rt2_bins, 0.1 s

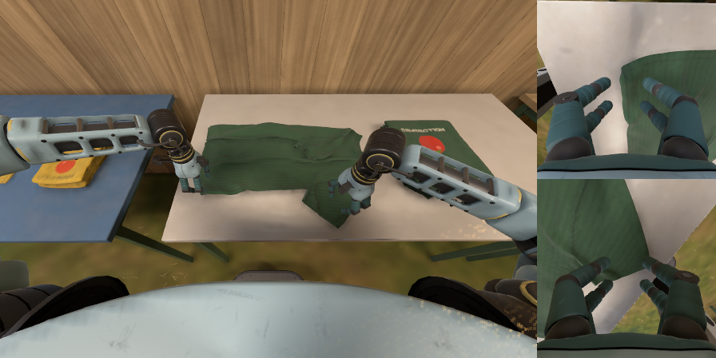R 352 -223 87, 0 0 -100, -88 -47 0, 39, tips 19 -28 131, 19 27 131, -19 27 131, -19 -28 131. L 418 220 79, 0 0 -100, 100 1 0, 40, tips 18 28 131, 19 -28 131, -19 -28 131, -19 28 131. Base. Head 0 58. Camera 122 0 574, 53 0 -85, 0 -100 0

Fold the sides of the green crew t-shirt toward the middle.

0 126 129 125 128 128 114 164 128 128 128 128 128 128 128 128 128 128 128 128 128 128 126 128 128 128 163 128 128 128 128 128 128 128 128 128 128 128 128 128 128 128 128 128
